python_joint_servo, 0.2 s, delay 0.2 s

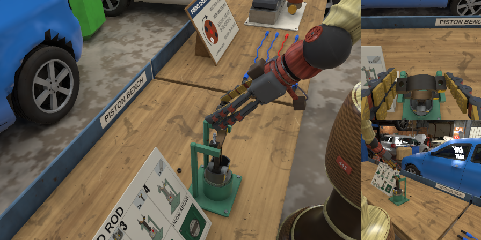R joints -8 -17 51 100 -71 34 105, 593 -70 336, 52 -46 -72, -64 -77 3, 82. Torso joints 295. Base. Camera 845 473 814, -20 -73 -65, -95 30 -5
arm.servo_j([-0.132, -0.291, 0.899, 1.750, -1.233, 0.588, 1.826])
arm.gripper.move(0.082)
torso.move(0.295)
base.move(0.000, 0.000, 0.000)

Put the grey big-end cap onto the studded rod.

arm.servo_j([-0.129, -0.294, 0.937, 1.737, -1.255, 0.573, 1.885])
arm.gripper.move(0.073)
